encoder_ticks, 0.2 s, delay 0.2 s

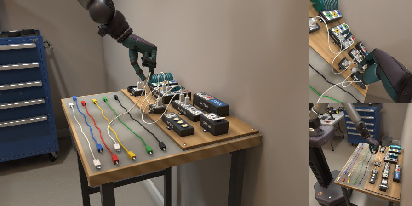R joints -28 41 -30 109 -32 -3 30, 587 -8 956, 3 -32 -95, 99 12 -1, 1, tips 15 35 123, 16 58 125, 7 45 63, -10 43 56, -22 42 51. Torso joints 752. Base. Camera 265 -842 1190, 36 87 -34, 92 -39 -2
1734,2513,1712,3283,1688,2009,2387,1,15,35,123,16,58,125,7,45,63,-10,43,56,-22,42,51,752,0,0,2048

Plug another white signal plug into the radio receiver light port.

1641,2741,1543,3052,1739,2151,2413,0,17,55,116,19,39,117,6,45,63,-10,43,56,-21,41,52,752,0,0,2048
